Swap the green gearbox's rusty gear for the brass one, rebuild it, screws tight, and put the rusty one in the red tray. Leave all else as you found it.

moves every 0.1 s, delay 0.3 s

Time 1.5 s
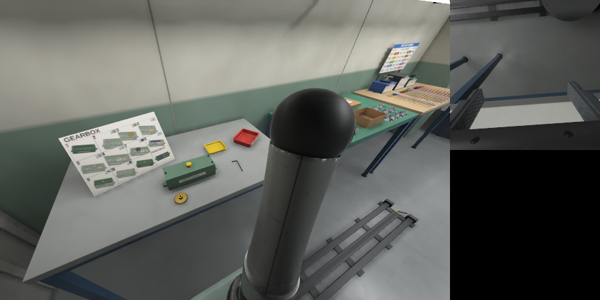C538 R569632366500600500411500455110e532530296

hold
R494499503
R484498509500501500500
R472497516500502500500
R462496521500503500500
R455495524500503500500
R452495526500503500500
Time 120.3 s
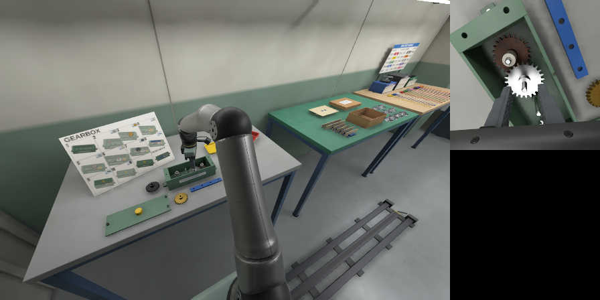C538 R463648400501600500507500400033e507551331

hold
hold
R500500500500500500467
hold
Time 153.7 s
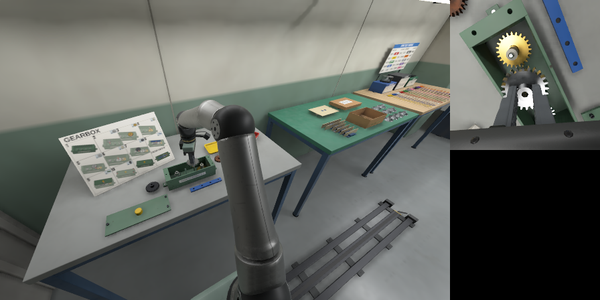C538 R462640400500600500507500400018e509549329

R500505500
R500505500
R500504500
R500505500
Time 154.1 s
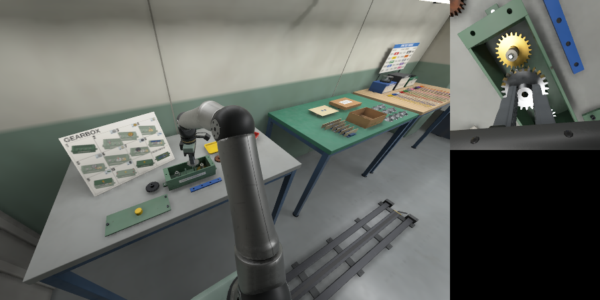C538 R462641400500600500507500400018e509549329

R500505500
R500505500
R500504500
R500505500
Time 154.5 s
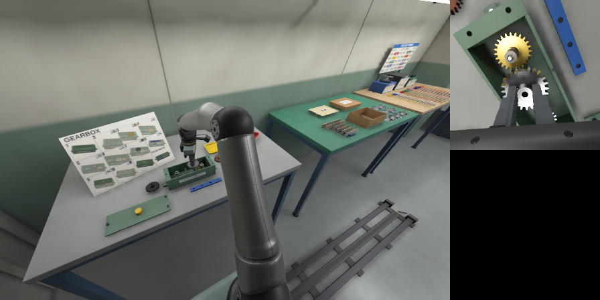C538 R462644400500600500507500400018e508550330

R500505500
R500505500
R500505500
R500505500
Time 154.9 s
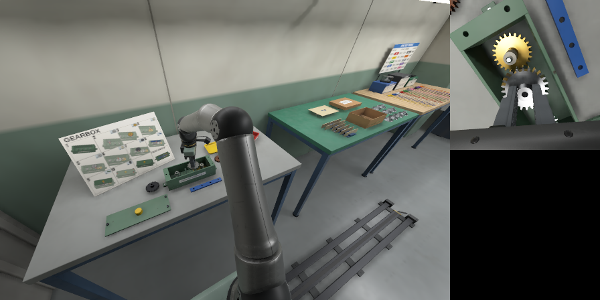C538 R462646400500600500507500400018e508550331

R500504500
R500504500
R500505500
R500505500
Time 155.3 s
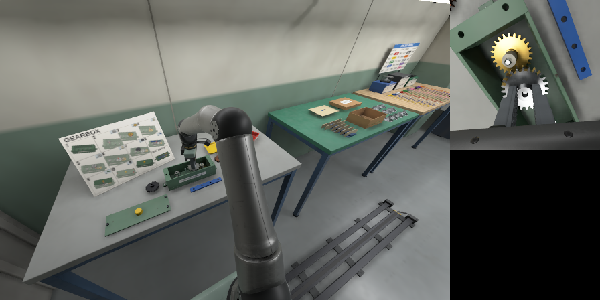C538 R462649400500600500507500400018e508551332

R500504500
R500505500
R500505500
R500505500
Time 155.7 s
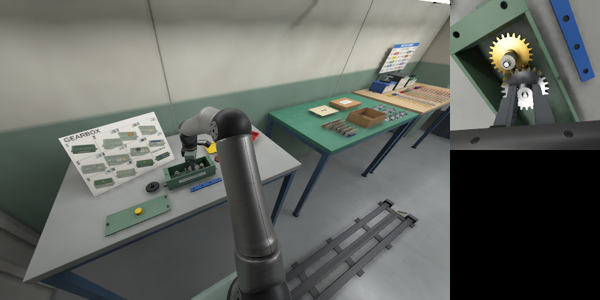C538 R462651400500600500507500400018e508552333

R500505500
R500505500
R500504500
hold
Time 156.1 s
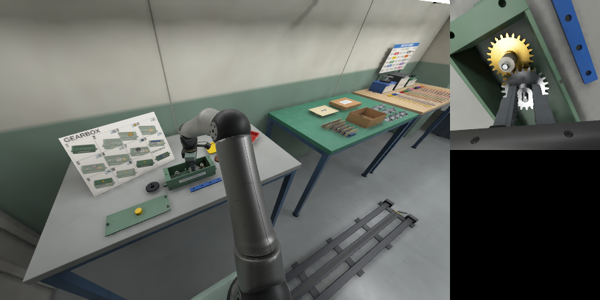C538 R462654400500600500507500400018e507553333

hold
R500501500500500500514
hold
hold
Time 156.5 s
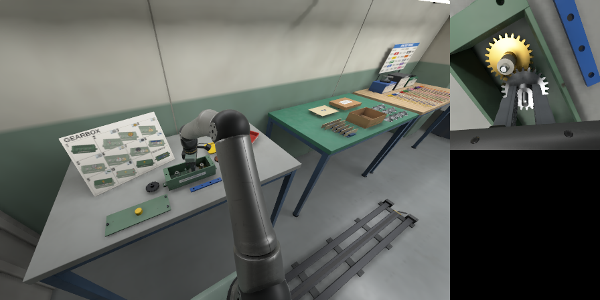C538 R462656400500600500507500400018e507553334

hold
R500496500
R500486500
R503476500
R512469499
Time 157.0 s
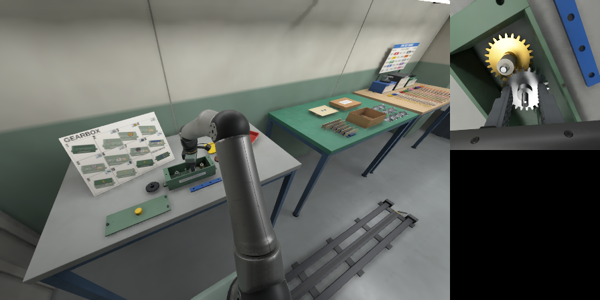C538 R462656400500600500507500400032e507554334

R525471498
R540484496
R550497495
R554502495
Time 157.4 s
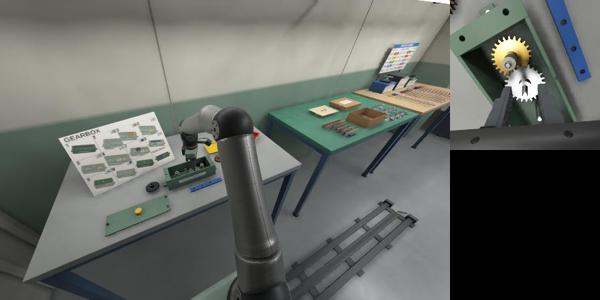C538 R465646400500600500507500400032e509550330

R555502495
R554501495
R549505495
R536516496
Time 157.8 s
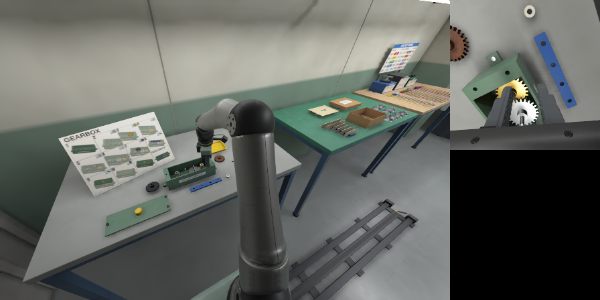C538 R485643398500600500507500400032e519543324

R522525499
R509526500
R502521500
R500511500
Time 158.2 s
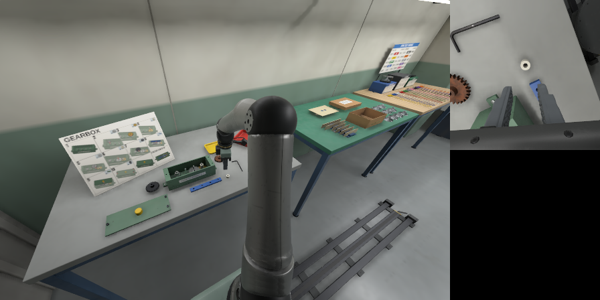C538 R505646396499600500507500400032e527541321

hold
hold
hold
R499507500
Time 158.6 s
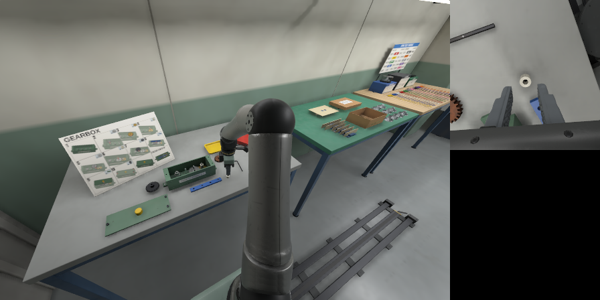C538 R508655396500600500507500400032e528543325

R499514499
R500517500
R500516500
R500514500
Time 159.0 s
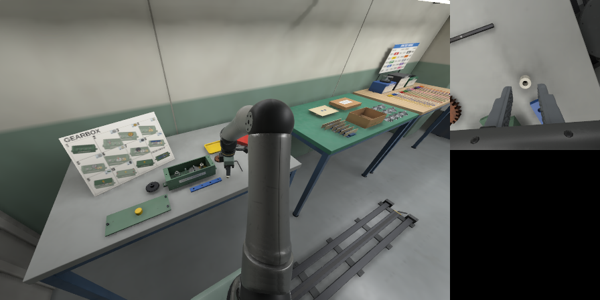C538 R508657396500600500507500400032e528544325

R500511500
R500506500
hold
hold
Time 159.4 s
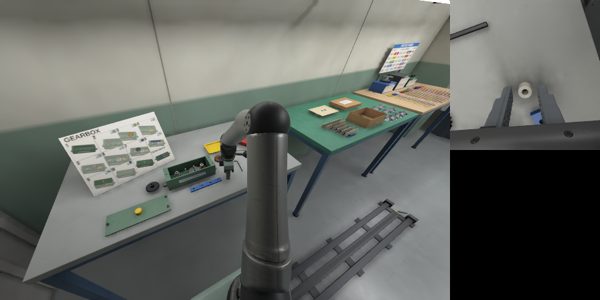C538 R508663396500600500507500400032e528546329

R500500500500500500468
hold
hold
hold
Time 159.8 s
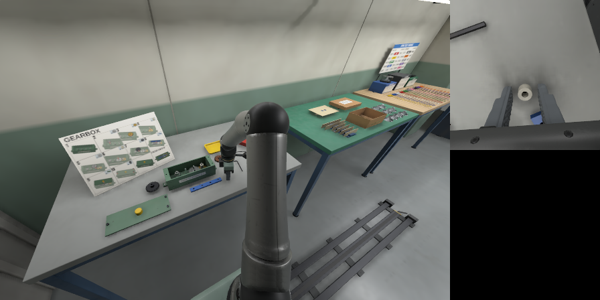C538 R508664396500600500507500400031e527547330

R500494500
R500483500
R500469500
R500457500
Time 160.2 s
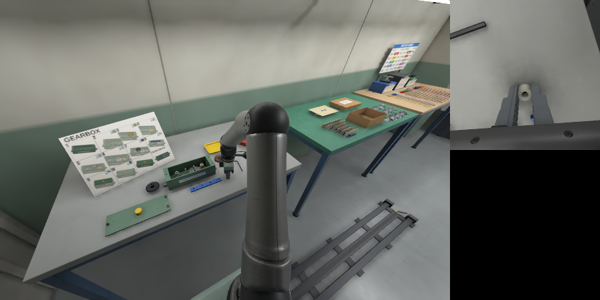C538 R508664396500600500507500400016e527547330

R492457501
R477466502
R462480504
R451491504
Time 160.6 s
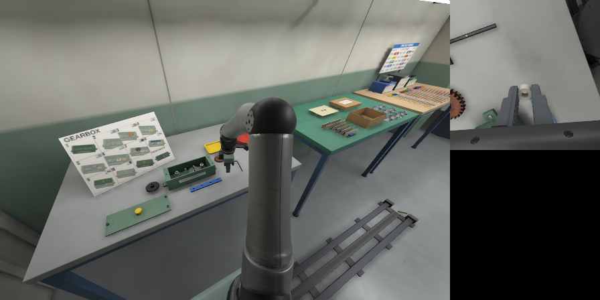C538 R507649396500600500507500400016e528542323

R446498505
R445501505
R447501505
R449500505
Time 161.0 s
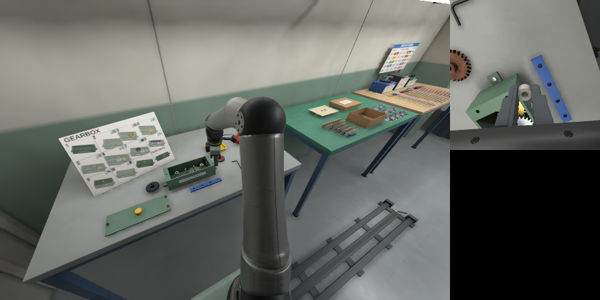C538 R490641397500600500507500400016e522542322

R460504504
R476511502
R489511501
R496505500
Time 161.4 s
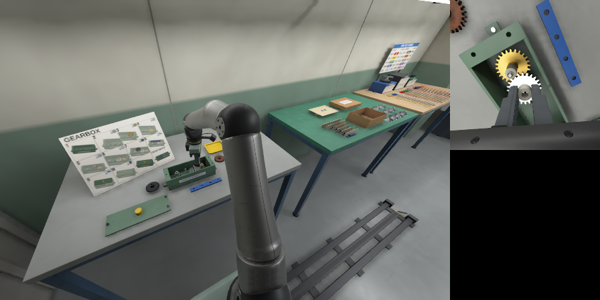C538 R467642399500600500507500400016e512547328

hold
R500500500
hold
hold
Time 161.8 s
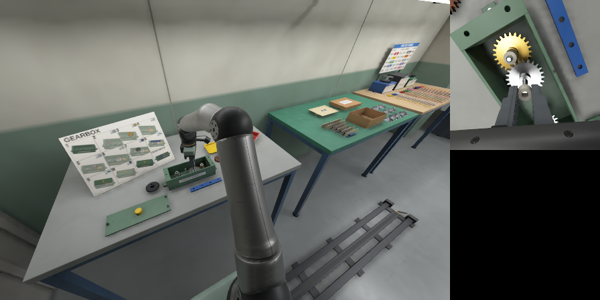C538 R462645400500600500507500400016e508550331

R500501500
R500503500
R500505500
R500506500
R500506500
R500506500
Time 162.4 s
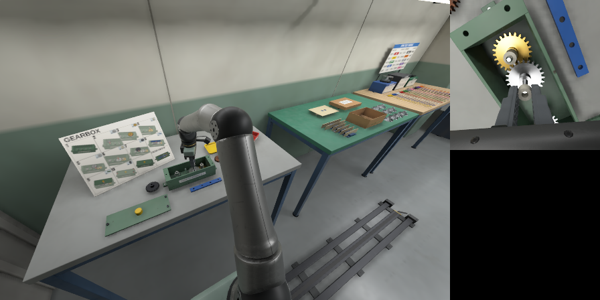C538 R462646400500600500507500400016e508550331

R500506500
R500505500
R500505500
R500505500
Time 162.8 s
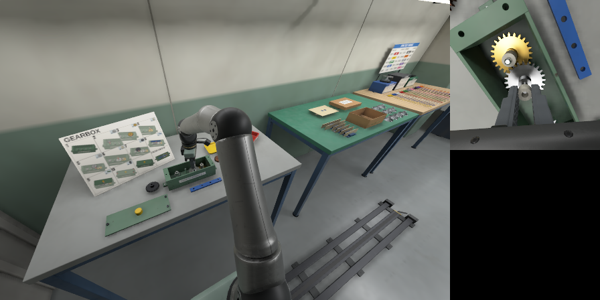C538 R462649400500600500507500400016e508551332

R500505501
R500506500
R500506500
hold
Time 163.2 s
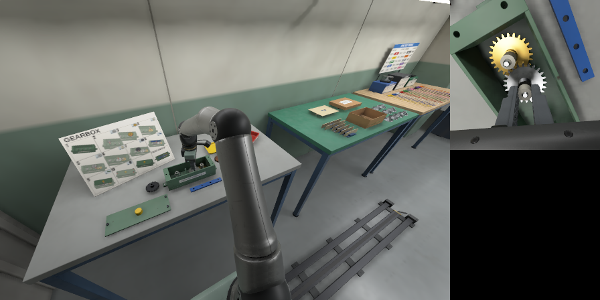C538 R462651400500600500507500400016e507552332

hold
R500501500500500500514
hold
hold
hold
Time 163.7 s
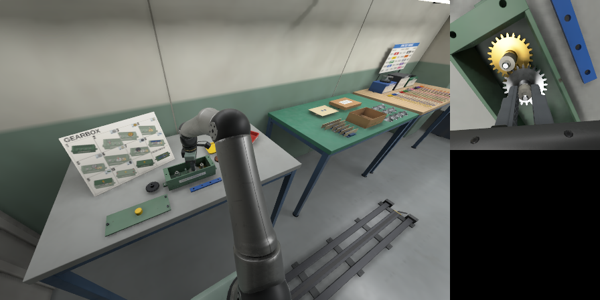C538 R462653400500600500507500400016e507552333

R500496500
R500485500
R496477498500500500506
R482476491
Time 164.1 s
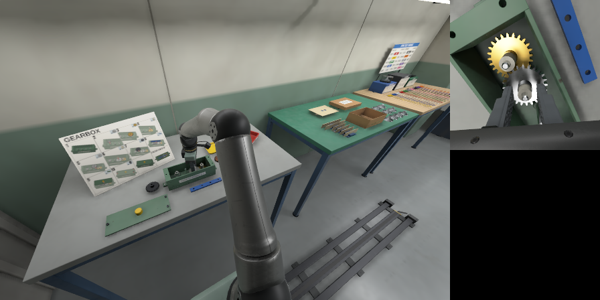C538 R462653400500600500507500400030e507552333

R466482484
R456491478
R452499476
R450502475
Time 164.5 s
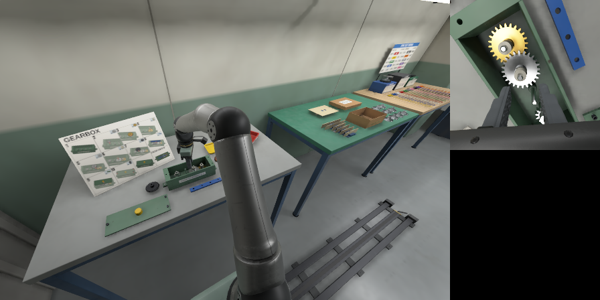C538 R457644397500600500507500400036e506550330

R450502475
R450502475
R452506477
R460516481
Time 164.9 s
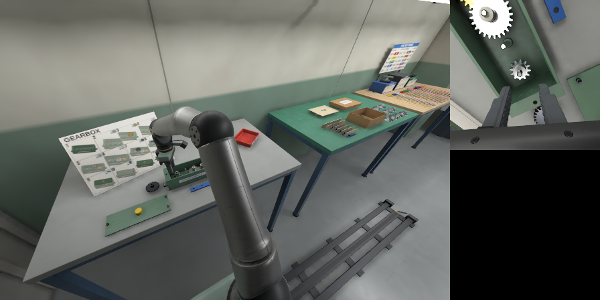C538 R436643386500600500507500400036e497551327

R470523485
R484525492
R494521497
R499511499
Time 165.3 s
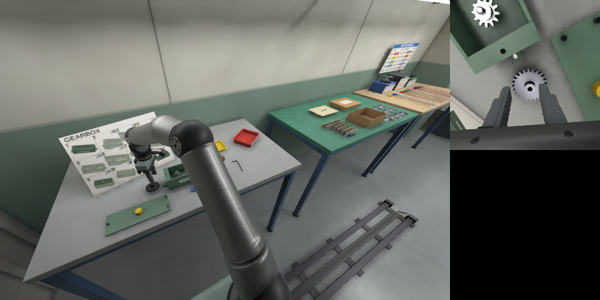C538 R416648377500600500507500400036e485556326

hold
hold
hold
R499504501
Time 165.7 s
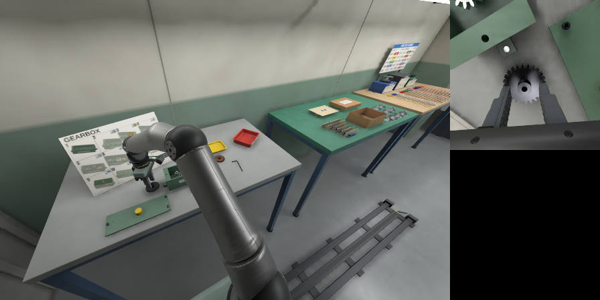C538 R414655375500600500507500400036e481560327

R499509501
R499511501
R500508500
R500505500
hold
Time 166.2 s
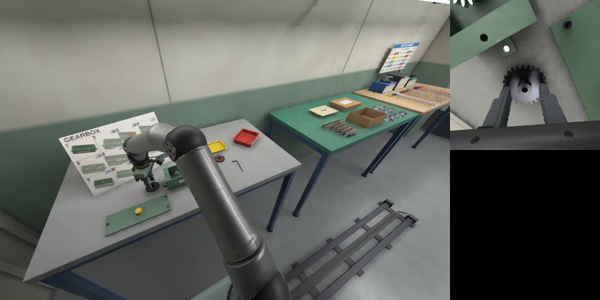C538 R413657376500600500507500400036e481561328

hold
R500500500500500500464
hold
hold
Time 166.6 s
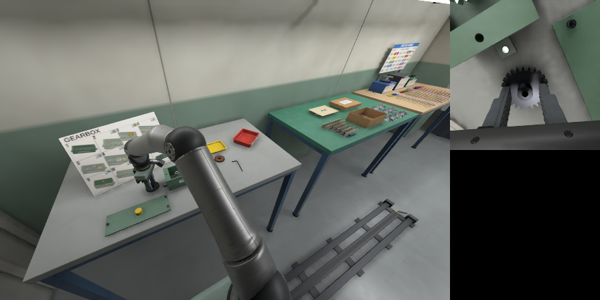C538 R413659376500600500507500400036e480562328

hold
R500498500
R500489500
R500477500
R500463500
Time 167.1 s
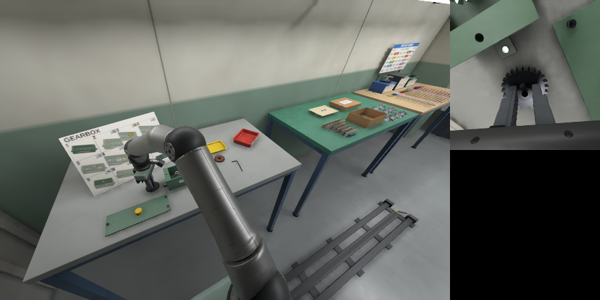C538 R413659376500600500507500400018e480562328

R502454501
R513458506
R525469513
R538484519
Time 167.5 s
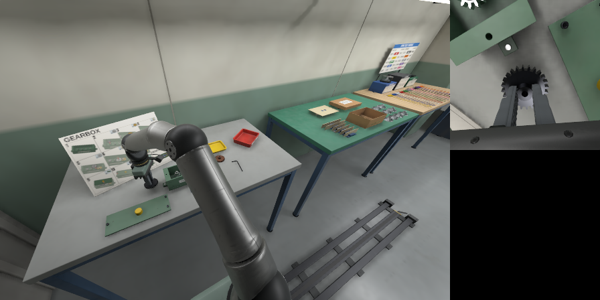C538 R413650376500600500507500400018e482558326

R545494521
R548499523
R547499523
R545500522
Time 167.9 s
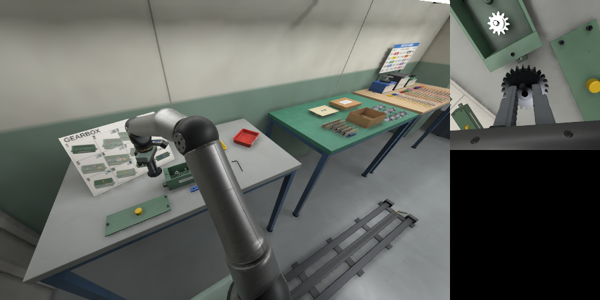C538 R423636381500600500507500400018e490552324

R541500520
R528506513
R515511507
R505508503
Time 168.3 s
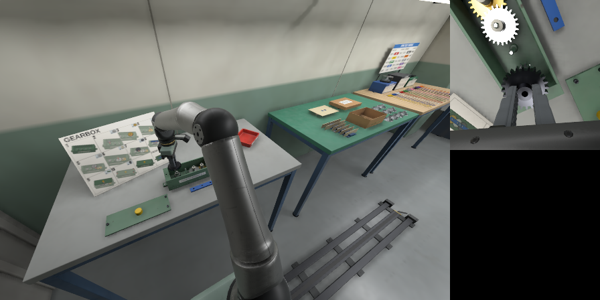C538 R444636391500600500507500400018e500549326

R502502501
hold
hold
hold
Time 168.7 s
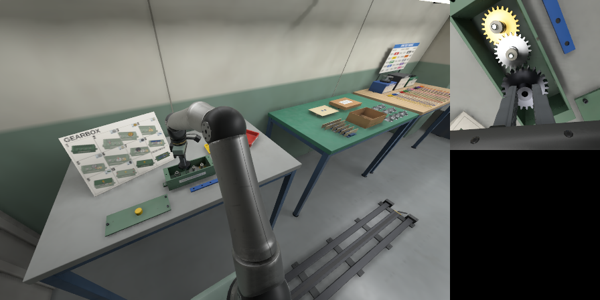C538 R452640395500600500507500400018e504549327

R499500499
R499501499
R499503500
R500504500
R500505500
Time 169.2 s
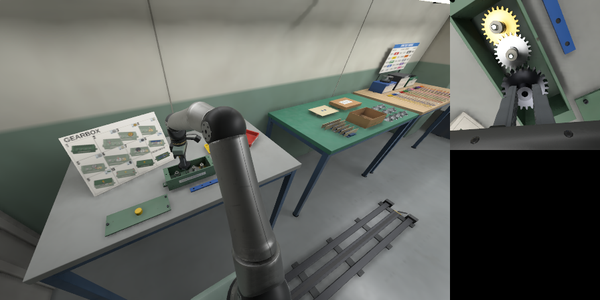C538 R452640395500600500507500400018e504549327

R500505500
R500505500
R500504500
R500504500
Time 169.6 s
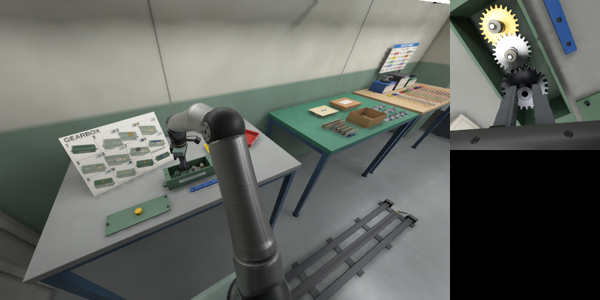C538 R452642395500600500507500400018e503549328

R500505500e503502504
R500505500
R500505500
R500505500
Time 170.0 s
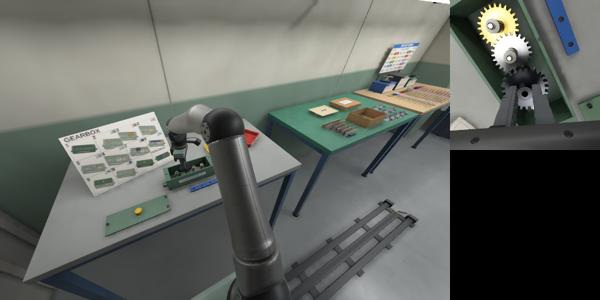C538 R452645395500600500507500400018e503550329

R500505500
R500504500
R500504500
R500505500
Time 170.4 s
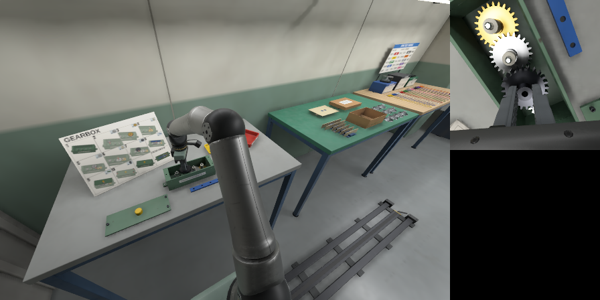C538 R452647395500600500507500400018e504551330

R500505500
R500504500
R500504500
R500505500
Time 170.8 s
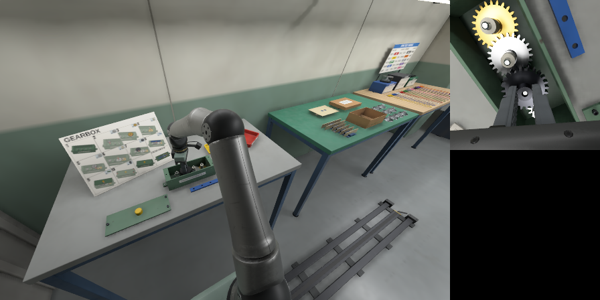C538 R452650395500600500507500400018e503552331

R500505500
hold
hold
R500501500500500500514
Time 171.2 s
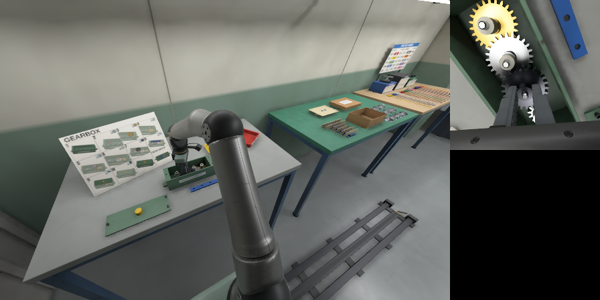C538 R452652395500600500507500400018e503553332

hold
hold
hold
R500498499
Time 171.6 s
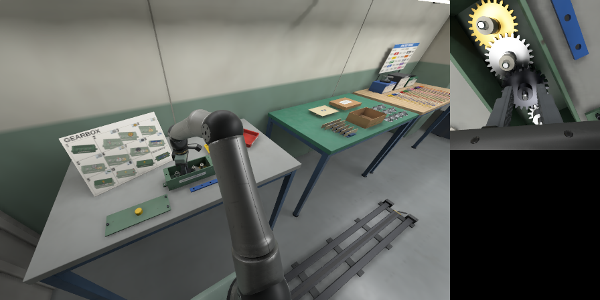C538 R452653395500600500507500400032e503553332

R500490500
R502480499500499500509
R513476494500495500500
R526478488500490500500
R538488483500485500500
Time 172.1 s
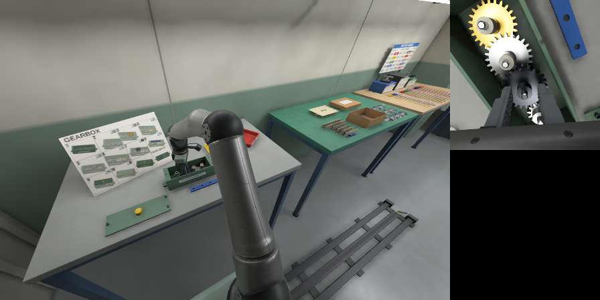C538 R452651395500600500507500400032e503552331

R544498480500482500500
R545503479500481500500
R541507481500483500500
R526520488499489500500
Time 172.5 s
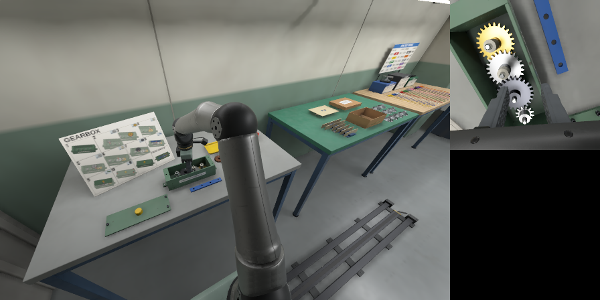C538 R462643390500600500521500402041e511544324

R511531495
R503530500500499499500
R501522500
R499512500
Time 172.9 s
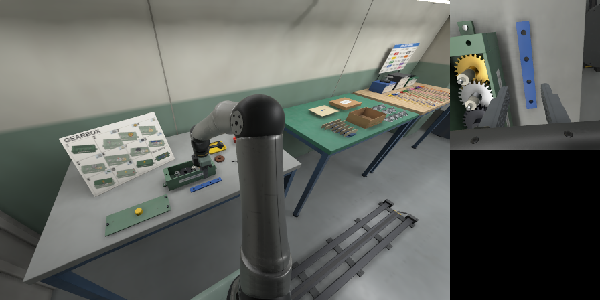C538 R479647382499600500544501410041e519539318

hold
hold
R500508500
R500517500
